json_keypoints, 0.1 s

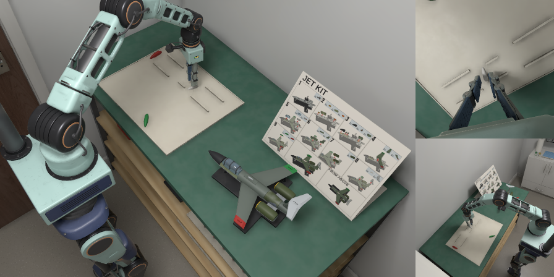R 607 189 59, 0 0 -100, 26 97 0, 23. Base. Camera -74 -754 1203, 38 47 -80, 78 -62 0
{"arm": {"points": [607.1, 188.7, 178.8, 601.6, 168.1, 58.8, 612.5, 209.6, 58.9]}, "base": [0.0, 0.0, 0.000]}

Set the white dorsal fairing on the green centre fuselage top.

{"arm": {"points": [609.7, 187.7, 176.4, 602.3, 167.3, 56.4, 613.3, 208.9, 56.4]}}
